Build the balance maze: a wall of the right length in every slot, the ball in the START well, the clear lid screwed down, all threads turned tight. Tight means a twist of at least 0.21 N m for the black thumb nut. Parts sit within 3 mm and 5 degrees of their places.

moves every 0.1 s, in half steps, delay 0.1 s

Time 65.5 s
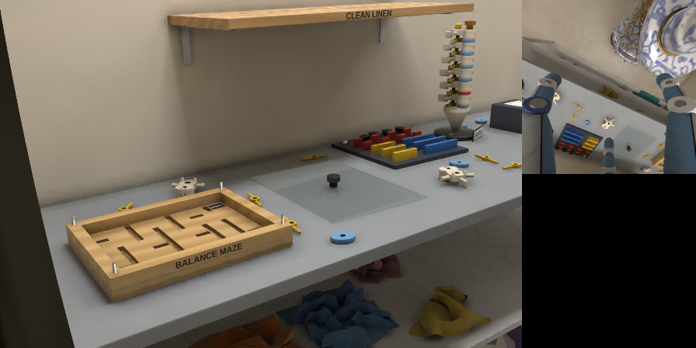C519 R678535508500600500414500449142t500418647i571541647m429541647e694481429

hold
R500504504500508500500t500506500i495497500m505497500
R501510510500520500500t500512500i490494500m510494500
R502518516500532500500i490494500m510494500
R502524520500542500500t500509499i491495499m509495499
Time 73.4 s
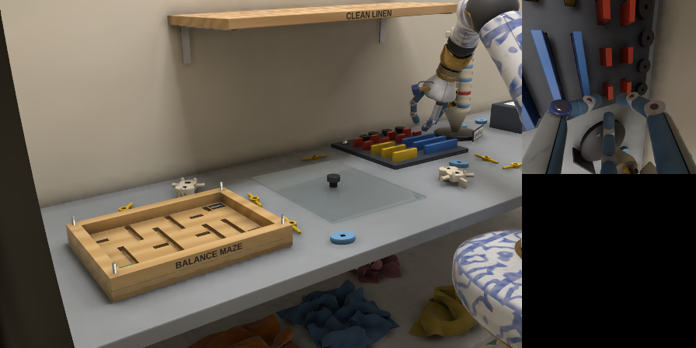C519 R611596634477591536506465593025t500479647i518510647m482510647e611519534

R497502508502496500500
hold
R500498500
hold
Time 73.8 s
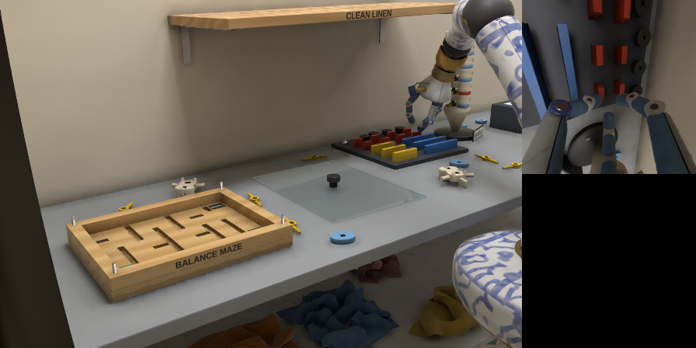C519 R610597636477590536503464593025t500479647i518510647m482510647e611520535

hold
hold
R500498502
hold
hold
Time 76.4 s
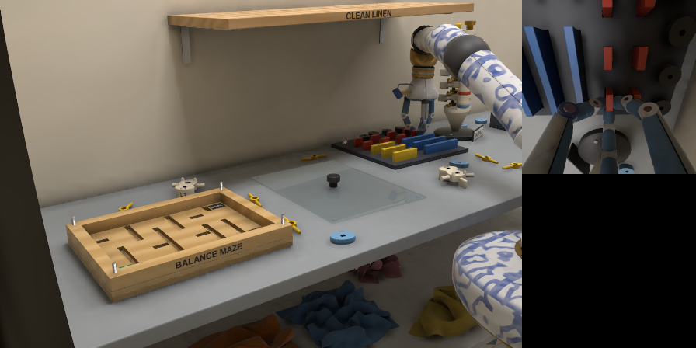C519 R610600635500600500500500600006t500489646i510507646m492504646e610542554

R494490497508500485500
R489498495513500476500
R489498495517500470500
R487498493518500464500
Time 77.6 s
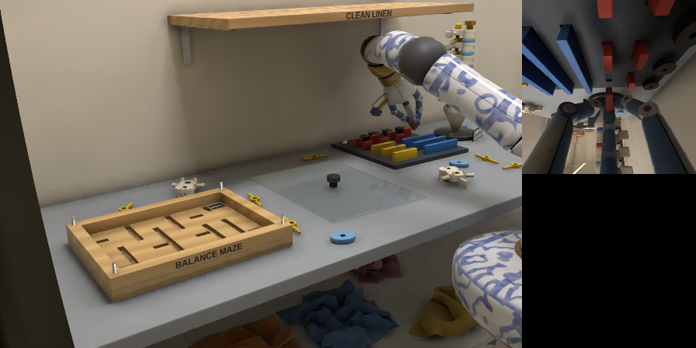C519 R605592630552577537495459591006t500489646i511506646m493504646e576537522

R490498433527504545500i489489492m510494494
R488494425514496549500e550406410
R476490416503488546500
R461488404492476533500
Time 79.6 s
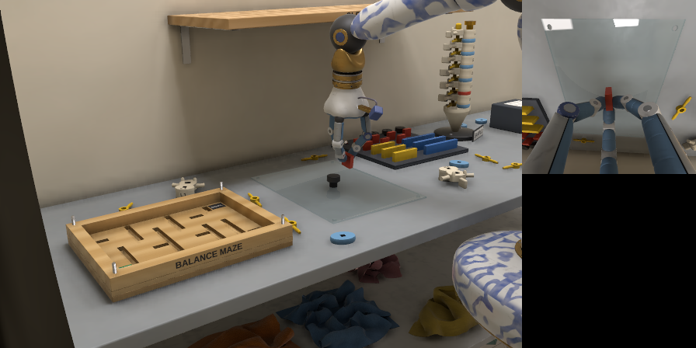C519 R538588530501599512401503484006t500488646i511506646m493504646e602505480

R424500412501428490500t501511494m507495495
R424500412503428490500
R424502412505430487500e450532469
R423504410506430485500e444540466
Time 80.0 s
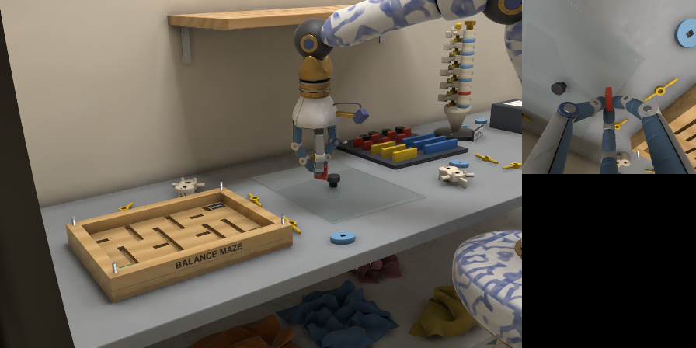C519 R521588511504599515425513435006t500488646i511506646m493504645e593511474

R423504408506430483500e442546466
R426506414508436483500
R431512419510440483500
R438516429510448485500t501511494m506495496
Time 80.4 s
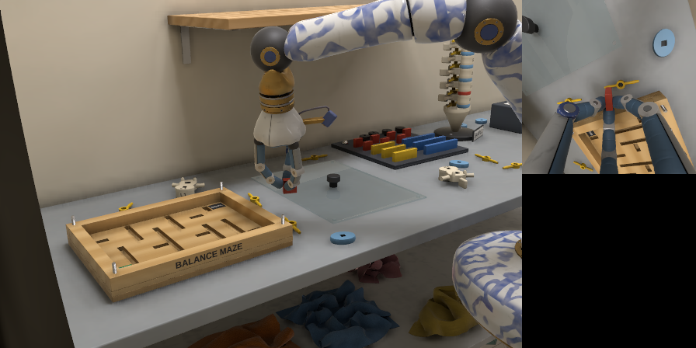C519 R503590489508596526474527407006t500488646i511506646m493504645e579523467

R447518440511456487500
R456516453509466489500
R466514464507476491500
R482508482504488496500
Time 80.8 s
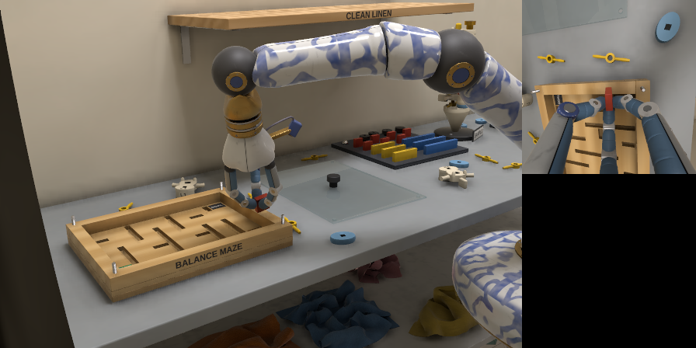C519 R494593479509594534501534406006t500488646i511506646m493504645e568537463

hold
hold
Rt501511494i488488491m506496497
R500502500
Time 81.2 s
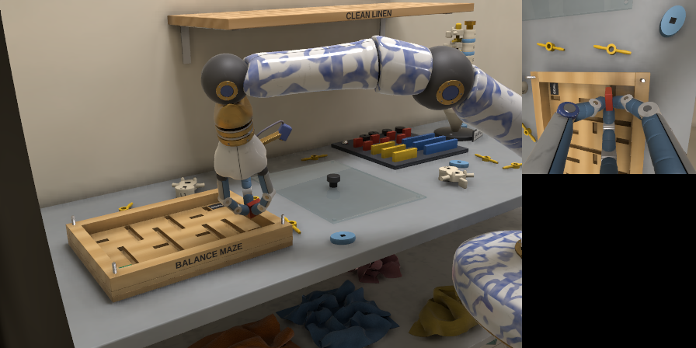C519 R492594478509593535504535406006t500488646i511506646m493504645e568538463

R500510500504502502500
R500520502506504503500
R500526502504504504500
R500524502
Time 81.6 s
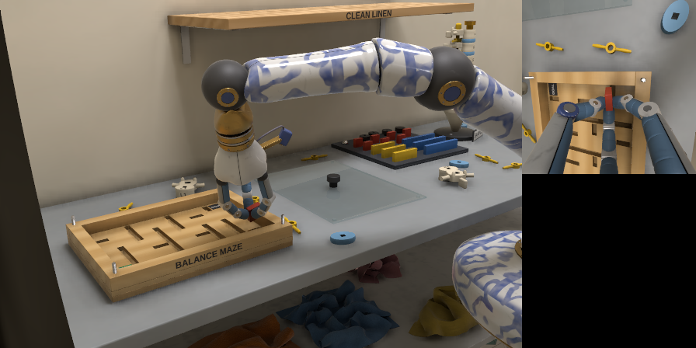C519 R492598478508592537502537407006t500488646i511506646m492504646e568538461

R500518500
R502510498
R502506496
R501502494
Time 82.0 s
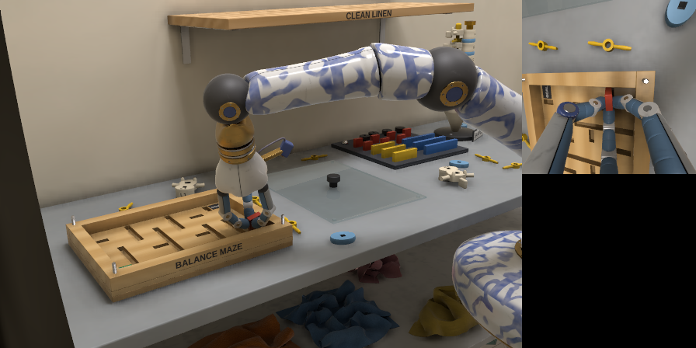C519 R492600478508592538502538407006t500488646i511506646m492504646e568538461

R499502494
R497502494498500500500t501512494i489489492m505496497
R498504502484500500500
R499506510468500500500
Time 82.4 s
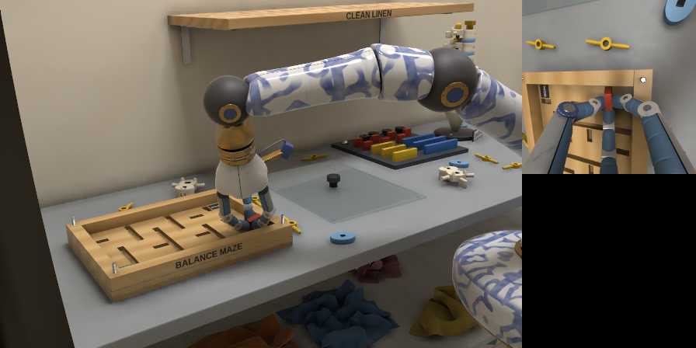C519 R492601477508593536502536407006t500488646i512504646m493504646e568538462

R500506516458500499500
R502504516458500499500
R501502510472500499500
hold
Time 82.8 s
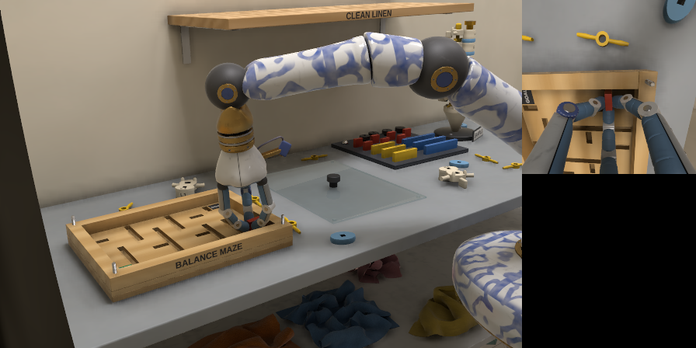C519 R492602479509599507502507400006t500488646i511505646m493504646e568534473

R500502500498500500500
hold
Rt501509495i491491494m503498498
Rt500503498i497497498m501499499
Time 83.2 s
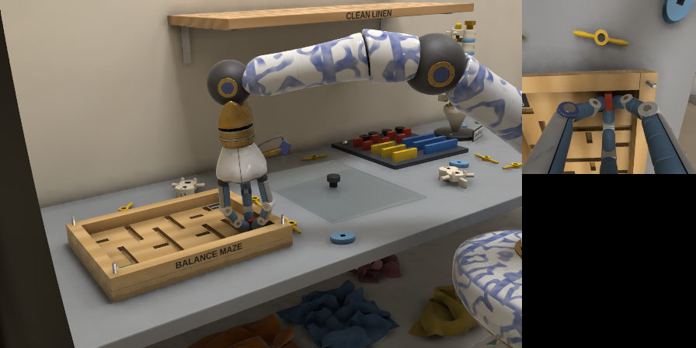C519 R492602479509599506502505400006t500488646i511505646m493504646e568534473

R500500502t500499500i501500500m499500500
Rt500499500i501501500m499501500
R500500500t500498500i501501500m498501500
Rt500498500i502501500m498501500
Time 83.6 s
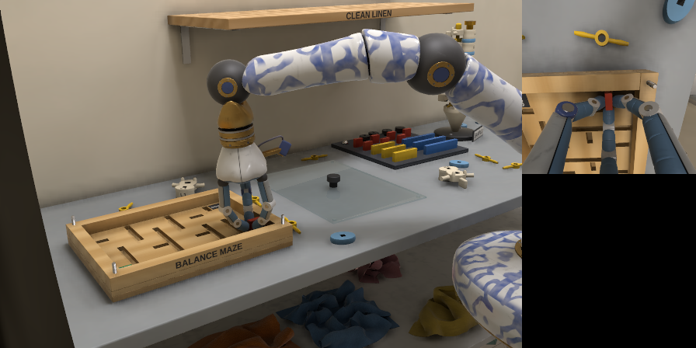C519 R492602479509599506502506400009t500486646i513507646m491505646e568534473

Rt500495500i504502500m494503500
R500498500t500495500i504503500m493504501
R500492500t500497500i502502500
R500476500
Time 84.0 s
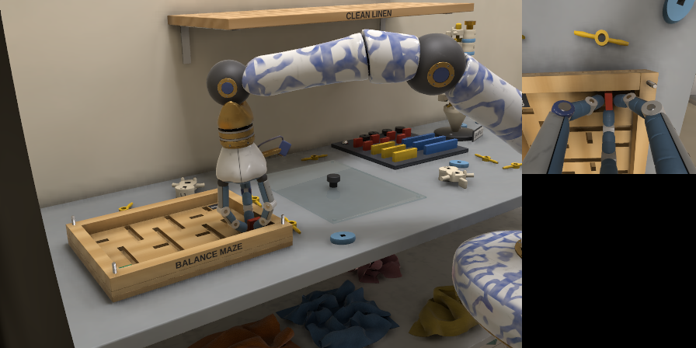C519 R492601479509599506502506400020t500481646i516509646m485508646e568534473

R502460504500502500500t500499500i501501500m497502500
R510446515500510502500e512484501
R522442532502522504500
R539454556503540508500
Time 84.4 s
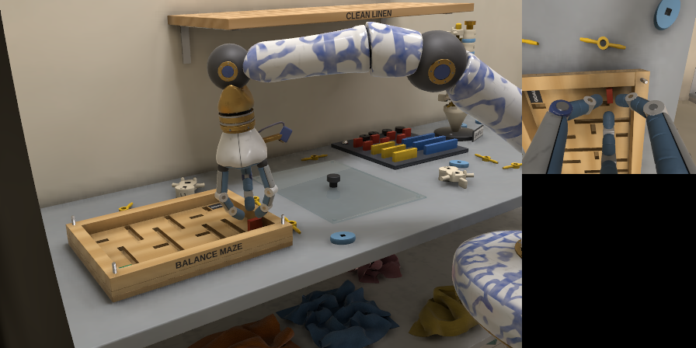C519 R493592482508600506496506400023t500480646i517510646m483510646e571530474

R553470581505556509500
R563484596505564511500
R565494597505566511500
R568498599505568511500
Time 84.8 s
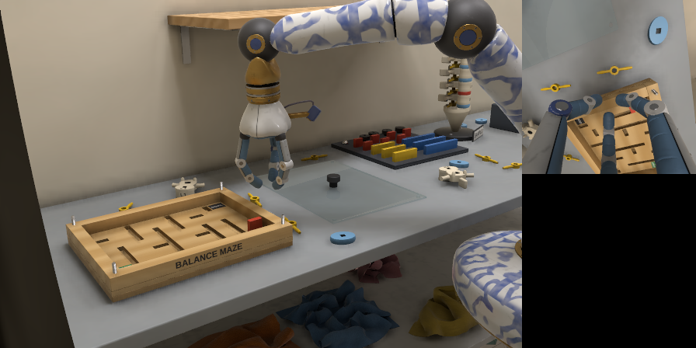C519 R505587500502600507454507411024t500480646i517510646m482510646e585516478

R566502599505568511500e549464511
R565504597505568511500e545472509
R565504597506568513500e542474511
R565504597506568515500e540476512
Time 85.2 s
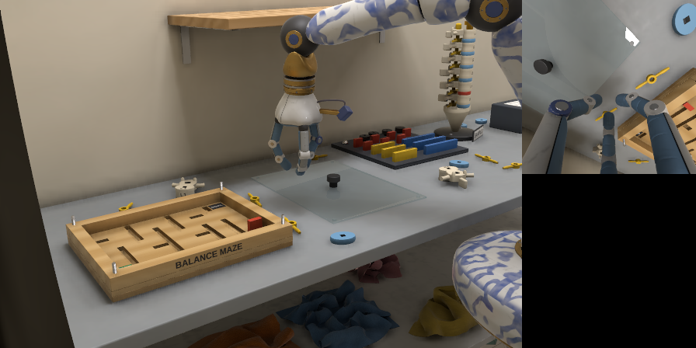C519 R520588521496599510416502446024t500480646i517510646m482510646e595509481

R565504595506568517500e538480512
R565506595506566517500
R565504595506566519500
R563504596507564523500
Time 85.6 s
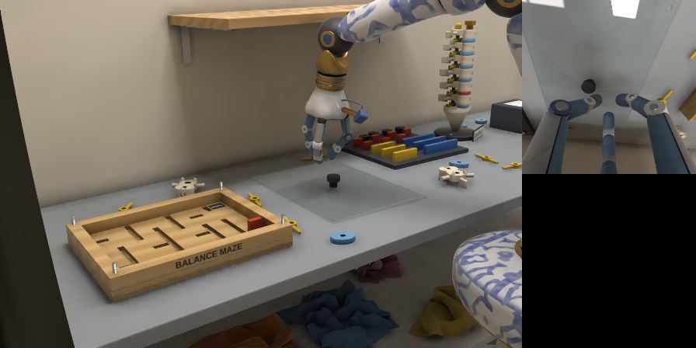C519 R536589545489598518401488501024t500480646i517510646m482510646e603505484

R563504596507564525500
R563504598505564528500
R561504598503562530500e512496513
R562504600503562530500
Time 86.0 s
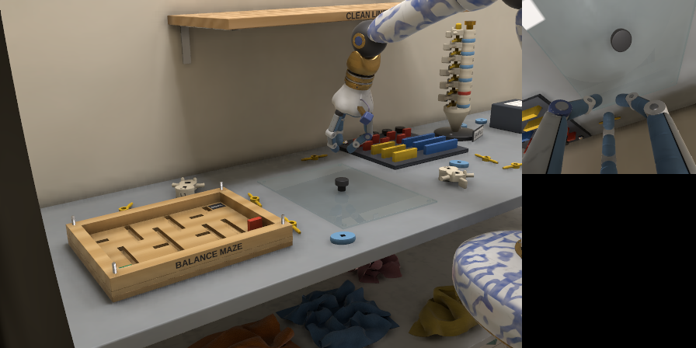C519 R548590564481594528414470541024t500480646i517510646m482510646e608503488

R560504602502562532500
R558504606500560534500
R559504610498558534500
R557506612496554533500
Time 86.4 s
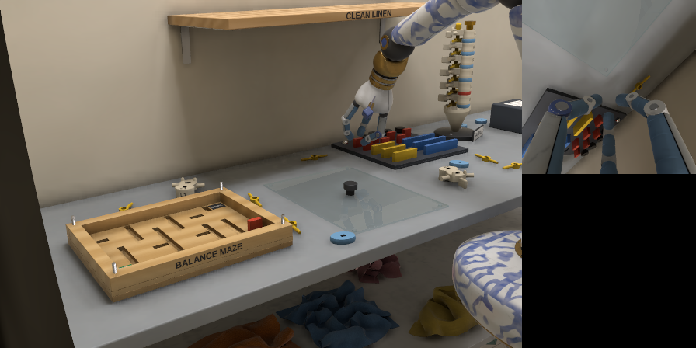C519 R561591587473589538451454574024t500480646i517510646m482510646e606504496

R553508613493550531500
R546510607495542527500e470530570
R540512602494534521500e472536570
R532512589493526513500e476538569
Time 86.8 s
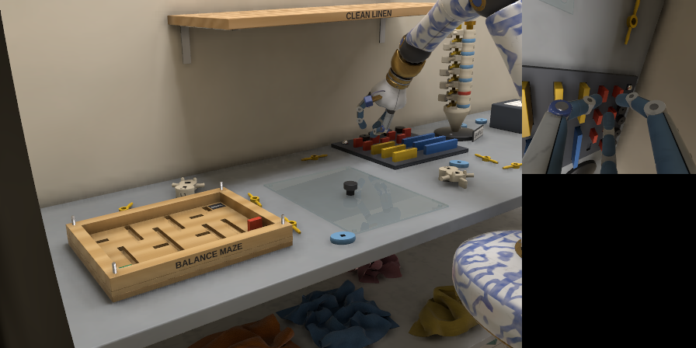C519 R573593611470585544491452587024t500480646i517510646m482510646e600511511

R525512576495518509500e481538563
R515510561496512504500
R511510547496506502500
R505506526
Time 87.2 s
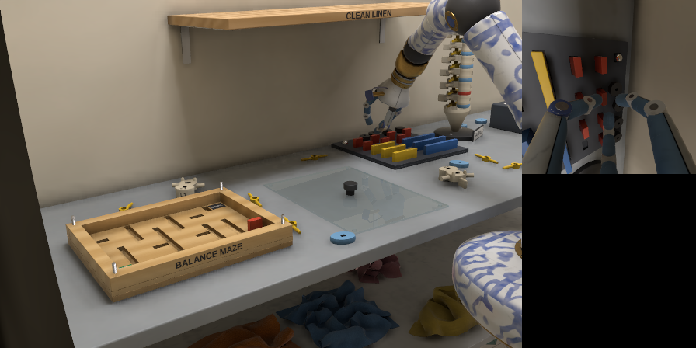C519 R578595627472585544506456590024t500480646i517510646m482510646e597519523

hold
R500498498502500500500
hold
hold
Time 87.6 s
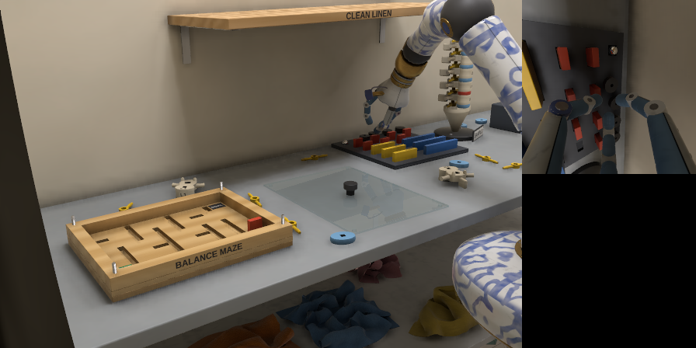C519 R579596629471585544506456590024t500480646i517510646m482510646e597519523

R496498500495496507500
R494498503489492513500
R494498503486488520500
R490496503480484522500
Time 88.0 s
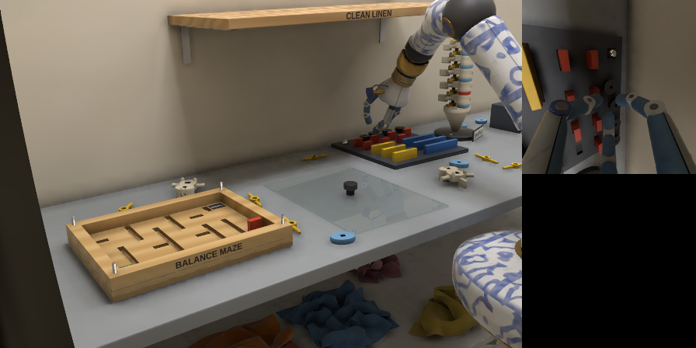C519 R578595629464585538505461592024t500480646i517510646m482510646e600520528

R486496504472480523500
R482496502468478520500
R478494498463478510500
R473494495459482497500
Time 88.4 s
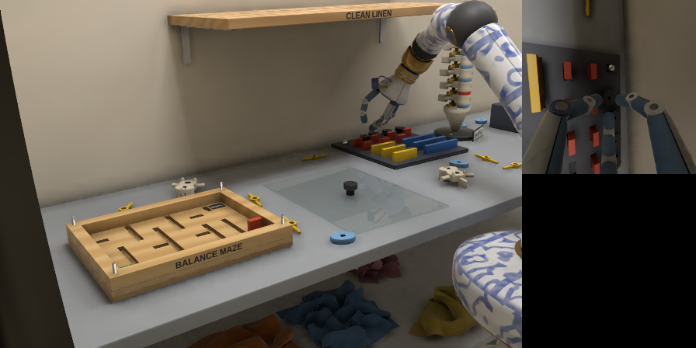C519 R574594629448585514496482598024t500480646i517510646m482510646e605529542

R472500487466492480500
R471504479476502468500
R475506477486506465500
R480508480494508468500
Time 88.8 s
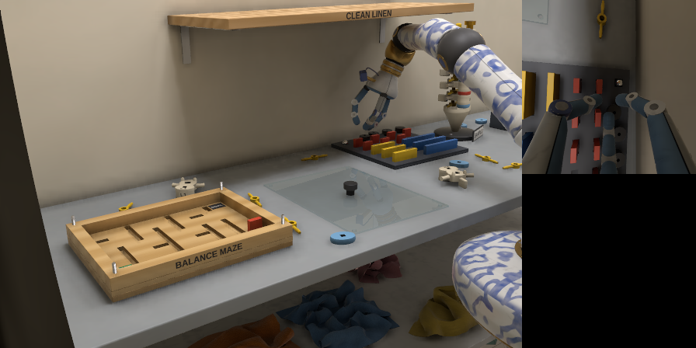C519 R568595625463593492492505600024t500480646i517510646m482510646e602541549

R486508481499508474500
R488504485500508480500
R493502493
R498502498500500496500
